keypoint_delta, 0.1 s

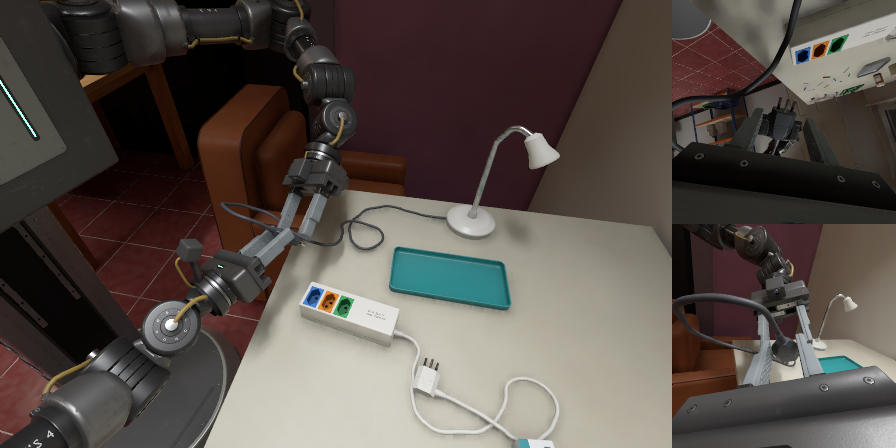R -103 412 424, 61 -8 79, 70 -42 -58, 33. L -77 419 449, -33 52 -79, 71 -42 -57, 56. Camera 569, -1 67 74, 100 2 0

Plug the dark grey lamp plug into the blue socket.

R500500500523486481477513520 L515484509502506501505509503
